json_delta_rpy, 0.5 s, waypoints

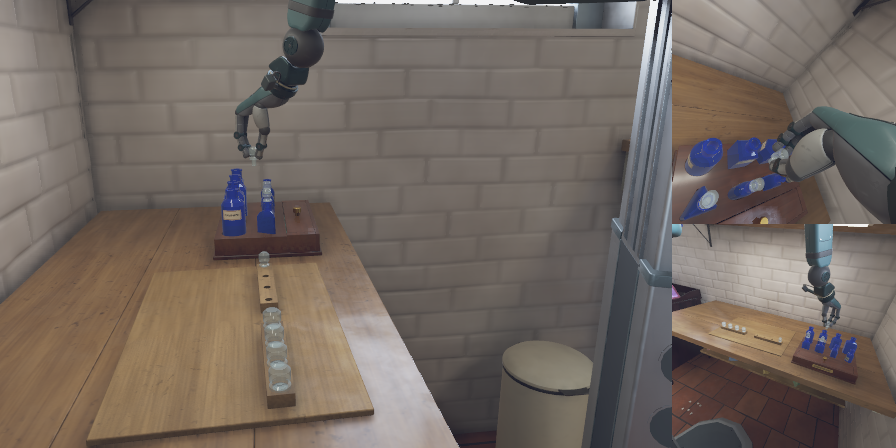R 624 -179 991, 4 -1 -100, 94 -33 4, 11, tips 14 34 125, 24 59 125, 6 61 125. Camera 145 840 1159, 28 -92 -28, -96 -29 0

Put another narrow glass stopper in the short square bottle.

{"arm": {"position": {"x": 4.3, "y": -68.8, "z": -43.0}, "rotation": {"roll": -0.5, "pitch": 0.0, "yaw": -5.4}, "grip": 0.00, "thumb": {"thumb_x": 1.0, "thumb_y": 10.1, "thumb_z": -3.0}, "index": {"index_x": -0.9, "index_y": -4.6, "index_z": -1.1}, "middle": {"middle_x": 0.0, "middle_y": -5.5, "middle_z": -2.0}}}
